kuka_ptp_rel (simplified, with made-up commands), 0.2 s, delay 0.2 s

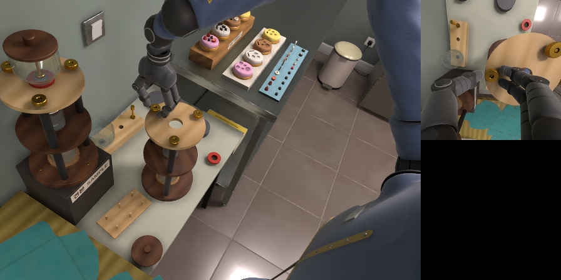R joints 136 6 -137 98 -45 40 -15, 775 18 1096, 0 0 -100, -97 -23 0, 34, tips 0 -29 177, 15 27 178, -15 27 178. Torso joints 649. Camera 298 517 1816, 29 -56 -77, -75 -64 18

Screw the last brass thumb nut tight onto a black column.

PTP_REL {A1 1.74, A2 -1.88, A3 -3.29, A4 0.44, A5 5.07, A6 1.10, A7 -19.32}
GRIP(34.3)
